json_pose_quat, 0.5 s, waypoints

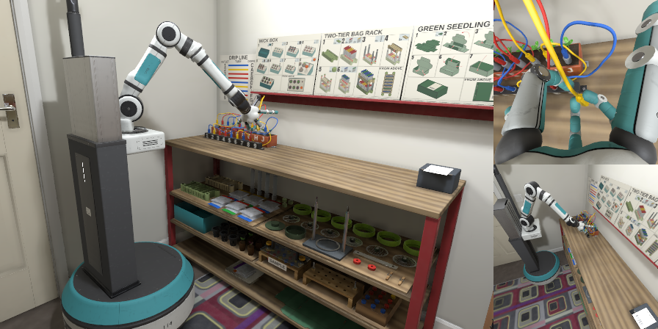R 682 -209 924, 79 11 -60, -49 -46 -74, 22, tips 0 -18 133, 113 -37 129, 12 15 133, -12 15 133, -113 -37 129. Base. Camera -622 -1312 1173, 71 65 -27, 68 -74 2
{"arm": {"position": [0.682, -0.209, 0.924], "rotation": [0.274, -0.778, 0.440, -0.356], "gripper": 0.022, "thumb": [0.000, -0.018, 0.133], "index": [0.113, -0.037, 0.129], "middle": [0.012, 0.015, 0.133], "ring": [-0.012, 0.015, 0.133], "little": [-0.113, -0.037, 0.129]}, "base": [0.000, 0.000, 0.000]}

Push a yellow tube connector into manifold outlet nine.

{"arm": {"position": [0.733, -0.171, 0.887], "rotation": [0.397, -0.647, 0.516, -0.397], "gripper": 0.006, "middle": [0.002, 0.015, 0.129], "ring": [-0.002, 0.014, 0.128]}}
